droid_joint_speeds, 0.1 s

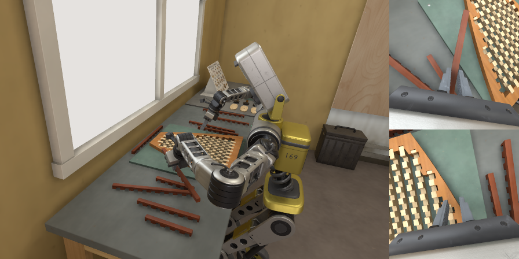R joints 109 73 -105 132 -102 77 59, 395 -264 74, 37 2 -93, 3 -100 -1, 25. L joints 122 77 -120 132 -82 55 8, 376 201 83, 29 -44 -85, -71 -70 12, 15. Torso joints 328. Base. Camera 73 1024 670, 25 -87 -42, -95 -31 8

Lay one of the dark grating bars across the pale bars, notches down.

[-0.08, 0.97, 0.07, -0.04, -0.07, -0.23, -0.99, 0.77, -0.19, -0.70, 0.20, 0.19, -0.04, -0.27, 0.36, 1.00, 0.001, 0.000, 0.000, 0.00]
